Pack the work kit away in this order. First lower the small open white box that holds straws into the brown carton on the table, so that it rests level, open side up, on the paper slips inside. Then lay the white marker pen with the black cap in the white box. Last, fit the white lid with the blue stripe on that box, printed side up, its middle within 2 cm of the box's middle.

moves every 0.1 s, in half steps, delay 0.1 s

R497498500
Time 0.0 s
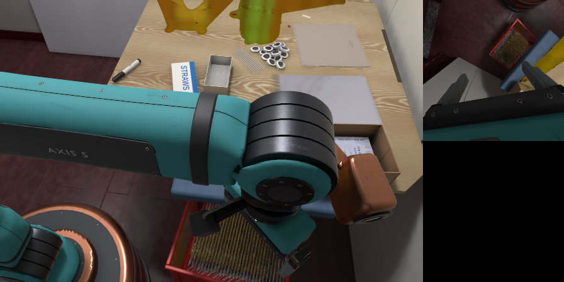C554 R513617290500600500442500581110

R496502515500498500500
R495508536500494500500
R493516571500490500500
R491526599500486500500
R491532619500484500500
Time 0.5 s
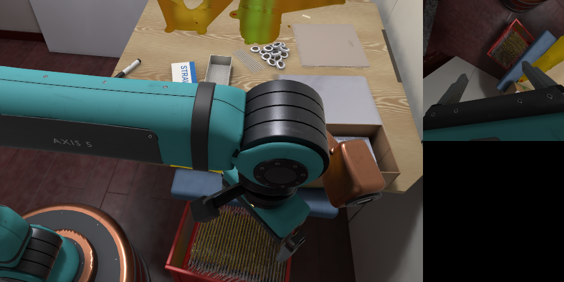C554 R512620300500600500438500578110

R489536628501482498500
R490536631501480498500
R488536633501480498500
R490536634503480500500
R490536634503482500500
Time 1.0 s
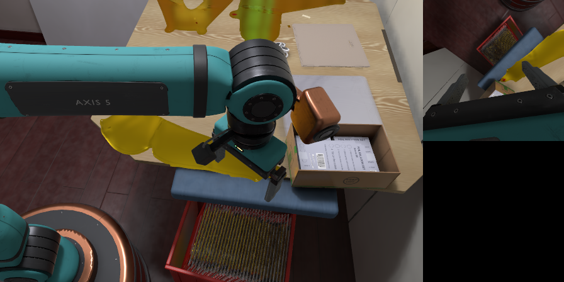C554 R510628328500600499427501569110

R490536634503482500500
R490536634500482500500
R490536634500480500500
R490536634503480500500
R490536634503480500500
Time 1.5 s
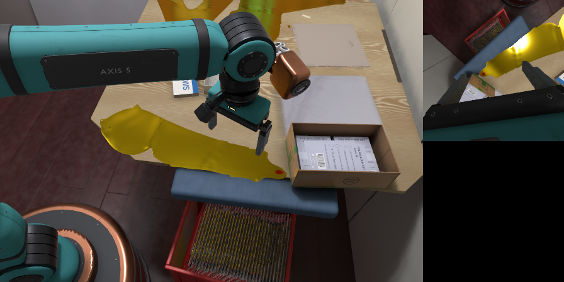C554 R509636356500600499418501558110

R490538634503482500500
R490538634502482501500
R490538634502482501500
R491536632503480500500
R491536632503480500500
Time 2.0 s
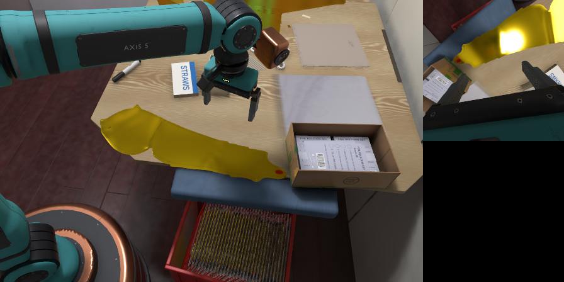C554 R507645385500600499411500546110

R491536632503480500500
R490536634503482500500
R490538634501482498500
R491538632500482500500
R491540632502482501500
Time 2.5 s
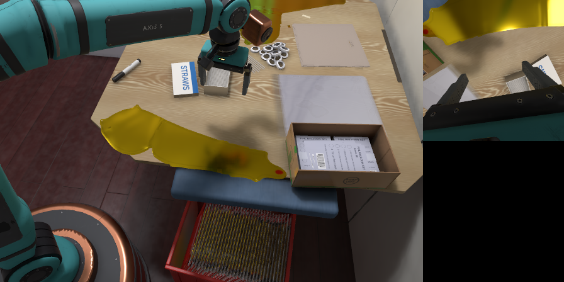C554 R505653413500600499405501532110

R492542631502482501500
R492546631503482500500
R492550628503484500500
R493552624503486500500
R493554616503488500500
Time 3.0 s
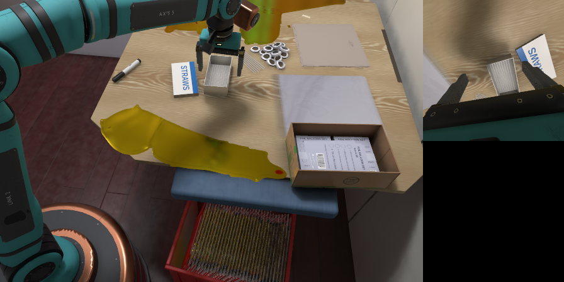C554 R504663441500600499402500520110

R494550599500490500500
R494542576
R496526548
R500510523503498500500
hold
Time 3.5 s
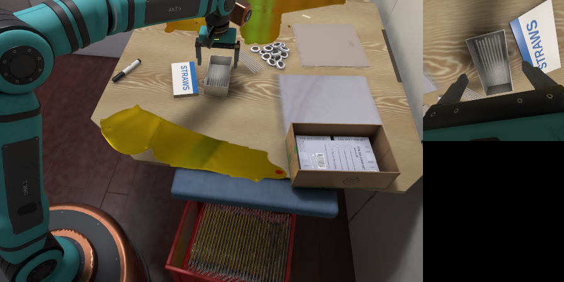C554 R503672457500600499401500516110

R500498500
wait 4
R498496496
hold
hold
R500496497
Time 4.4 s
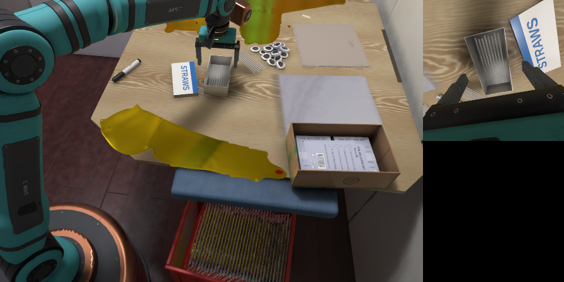C554 R503672457500600500401500515110

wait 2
R502514504
R504532508500502500493
R504554511
R504562508500502500495
R502558504
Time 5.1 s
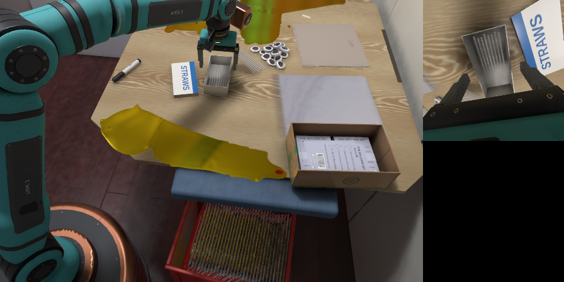C554 R504678458500600500401500516098

R502546501
R500528500
R498510499
hold
hold
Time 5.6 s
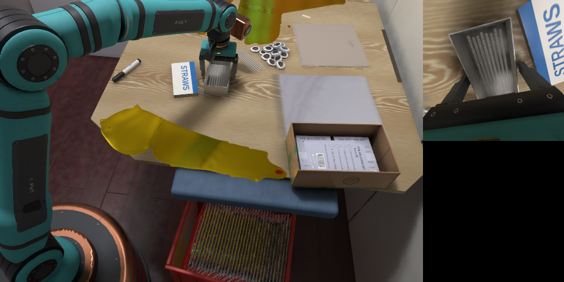C554 R504686459500600500401500516098

hold
R500498497500500500480
hold
hold
R498496499500500500497
hold
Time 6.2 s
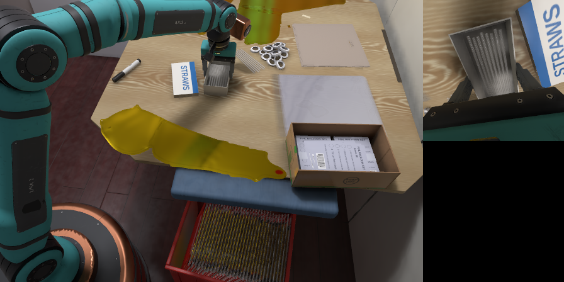C554 R504686459500600500401500516079

hold
R501494498
R502476497
R505452494500502500500
R516426479500508500500
R532414459500518500500
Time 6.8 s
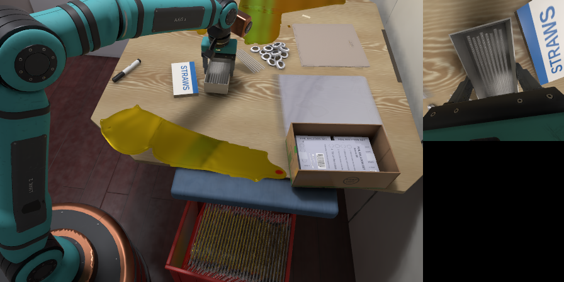C554 R505680458500600500402500518079

R555424436500528500500
R570444415500538500500
R581462406500542500500
R583468402500544500500
R584472401500544500500
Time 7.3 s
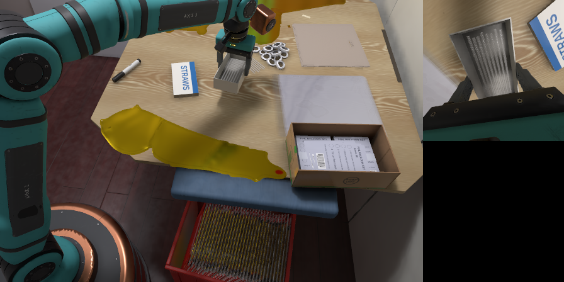C554 R519668441500600500410500543079

R584474401500544500500
R584474401498544499500
R584474401498544499500
R584474401498544499500
R586474402498546499500
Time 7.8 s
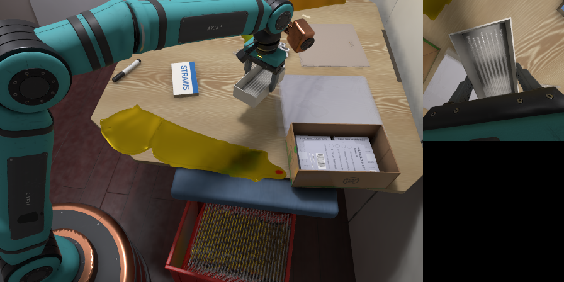C554 R538663420499600500429499570079

R585476404498546499500
R585478404498544499500
R583482402498544499500
R584482401498544499500
R584488401498544499500
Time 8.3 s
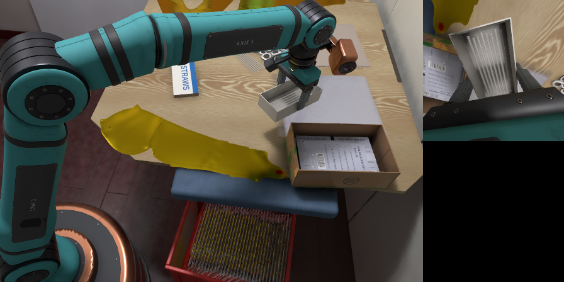C554 R556658399500600500456500590079

R583490402498544499500
R583492402498544499500
R582496404500544500500
R581498406500544500500
R574500413498540499500
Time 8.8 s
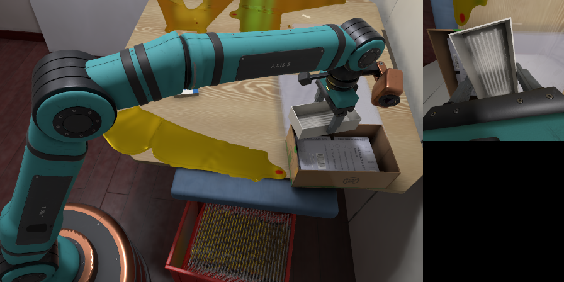C554 R575658379499600501488499599079

R559500430498532499500
R542500449498524499500
R523498470
R510496487
hold
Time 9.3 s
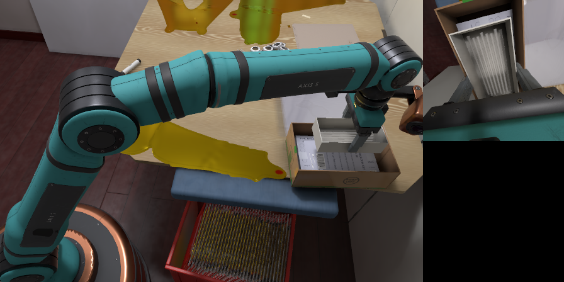C554 R584658368500600500505500600079

hold
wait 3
R495496504
hold
hold
hold
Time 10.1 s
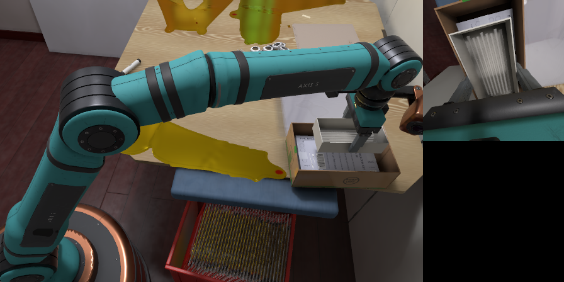C554 R584658368500600500505500600079

hold
R497514500
R497534500502502501500
R497556500
R497566500
R497562500
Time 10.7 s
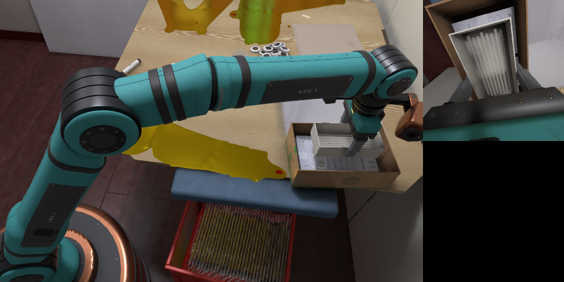C554 R584666368499600501505499600079

R497552500
R497538500
R497528500498500499514
R497516500
hold
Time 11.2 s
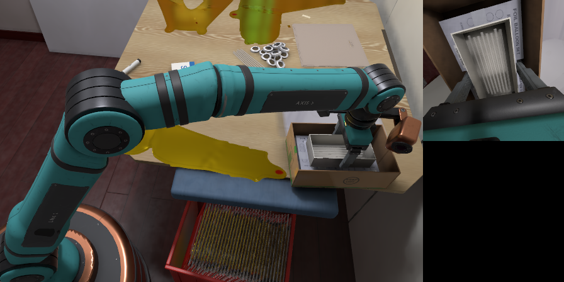C554 R584676368499600500505500600093

hold
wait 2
R497472500
R496446502
R485412506500498500500
R469396517500494500496
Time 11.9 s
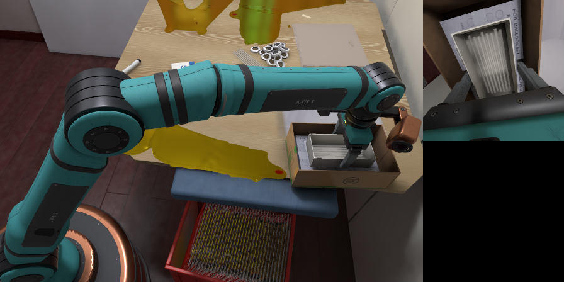C554 R583671368500600500505500600093

R440408535500488500500
R413436554501484498497
R391468565501480498500
R383490569500480500497
R381504572500478500500
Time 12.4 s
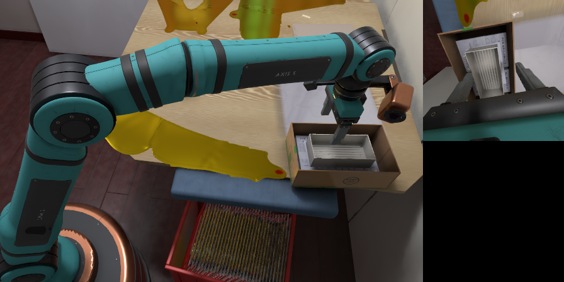C554 R568657378500600500495500600083

R381508572500480500497
R379508571500478500500
R379508571500478500496
R379508571500478500500
R381508572502480501497
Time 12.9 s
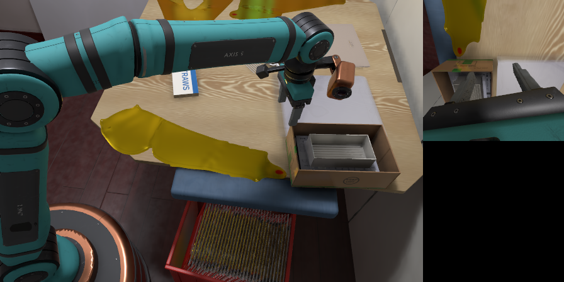C554 R543659393501600500479500598076

R381508572502480501500
R381508569502478501497
R379508571500478500500
R381508569500478500497
R381508572500480500500
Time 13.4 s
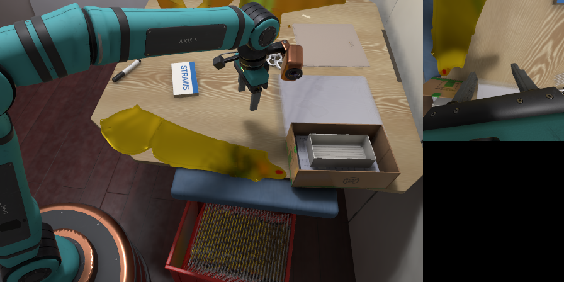C554 R518661408501600500464501593067

R382510571502478501497
R382510571502478501500
R381508569500478503497
R381508569500480503500
R381508572502480501496
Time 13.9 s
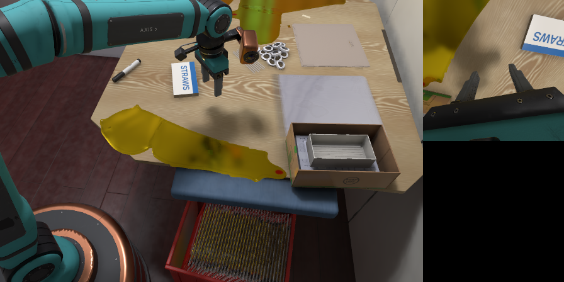C554 R492664424501600499449501586061

R382508571502480501500
R382508571502478501497
R382510571502478501500
R382508571502478501497
R382508571502478501500
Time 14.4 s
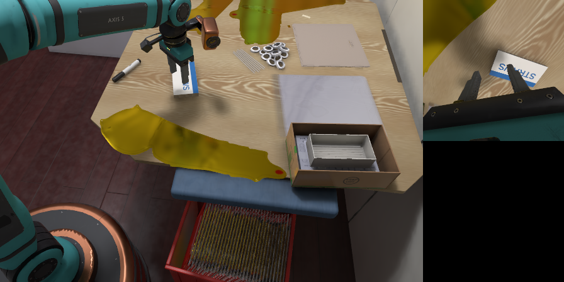C554 R467666439501600500436501577051

R382510571502480501500
R382514571502480501500
R383520569502482501496
R386528569502482501500
R387534567500482503500
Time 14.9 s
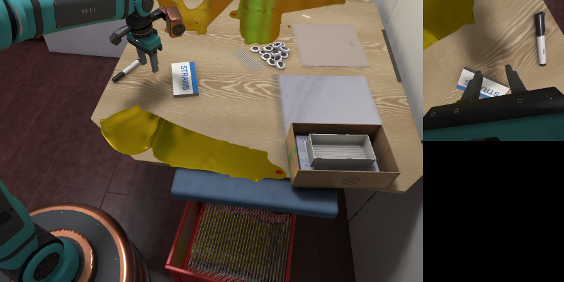C554 R442670454501600500425501567047

R391540565500484503500
R401544560502488501500
R420540547502492501500
R443532534502494501500
R467518520
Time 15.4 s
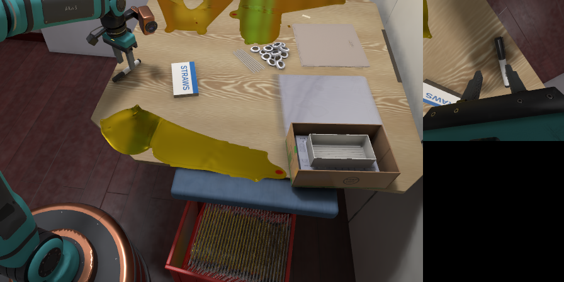C554 R421679467501600500419501559047

hold
hold
hold
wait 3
R502498497
hold
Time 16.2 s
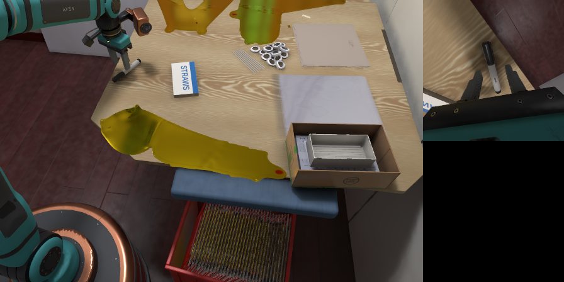C554 R418681469500600500418500558047

hold
hold
hold
R508514503500502500494
R514530511500504500493
R515542514
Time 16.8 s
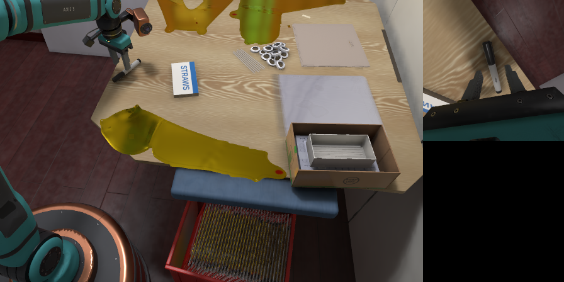C554 R419682469500600500419500558040

R510542510
R505526504
R503512500
hold
hold
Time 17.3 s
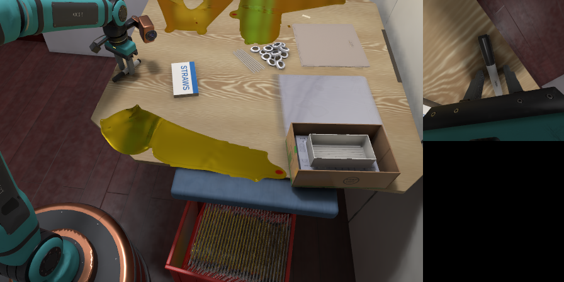C554 R421689471500600500419500559040

R500498497500500500474
hold
hold
R500496497
R500492497
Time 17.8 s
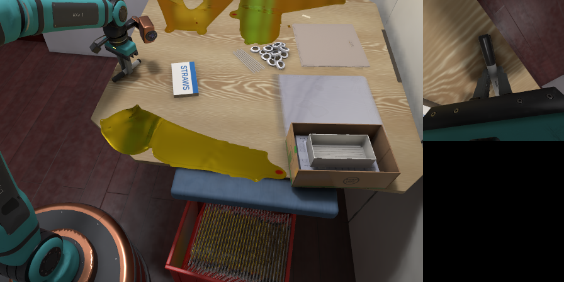C554 R421689471500600500419500559016

R501472496500502500497
R508448493
R527424481501506498500
R553416465500510500500
R580428446500514500500
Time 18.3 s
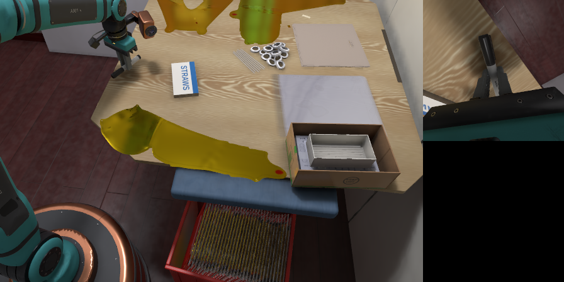C554 R423681470500600500421500561016

R600452433500516500500
R612472427500518500500
R617480424500520500500
R616482423498522499500
R616482423500522497500
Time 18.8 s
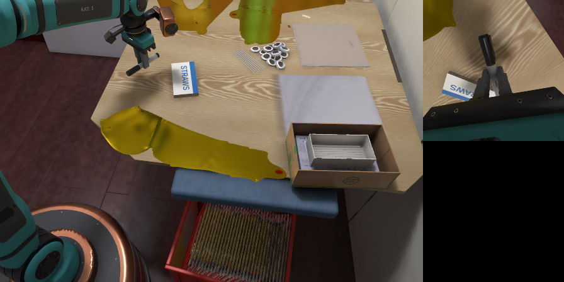C554 R445672456499600500429499571016

R616482423500520497500
R618482422500520497500
R618482422498520499500
R618482422498520499500
R617482424498520499500
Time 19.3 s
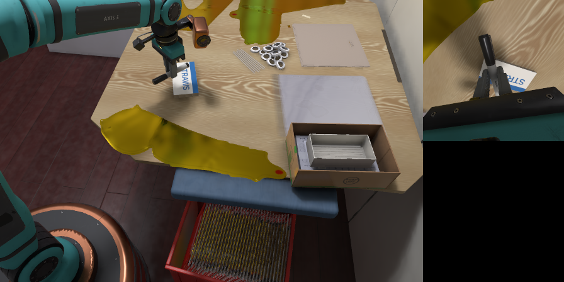C554 R470668439500600500441500581016

R617484424498520499500
R617482424498520499500
R618484422498520499500
R618482422500520497500
R617484424500520497500
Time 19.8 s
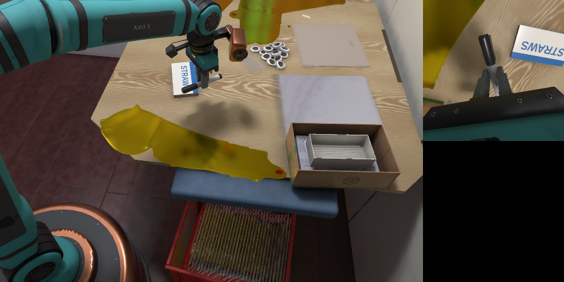C554 R496665423499600500454500589016

R617482424500520497500
R617482424500520500500
R617482424500520500500
R617484424498520499500
R616484423498520499500
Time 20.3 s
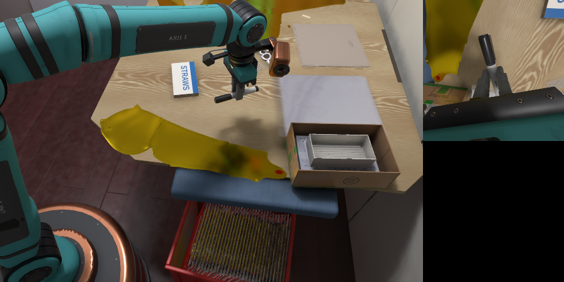C554 R521661407499600501468499595016

R617484424498522499500
R617486424498522499500
R616488425498520499500
R616492425498520499500
R616494425498520499500
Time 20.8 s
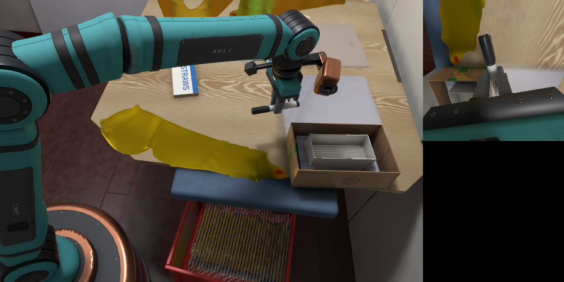C554 R546659391499600500483500599016

R614496424498520499500
R614498424500520497500
R612500427500520497500
R605500432501520498500
R586500445500516500500
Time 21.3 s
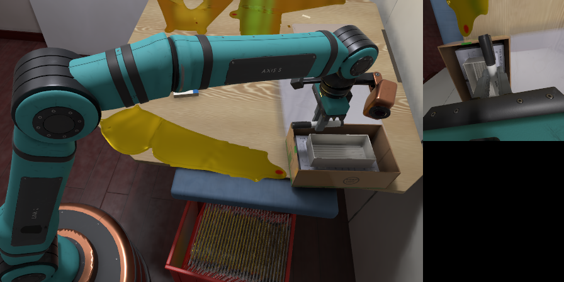C554 R571659375500600500498500600016

R562500459500512500500
R534498476498506499500
hold
hold
R498496499
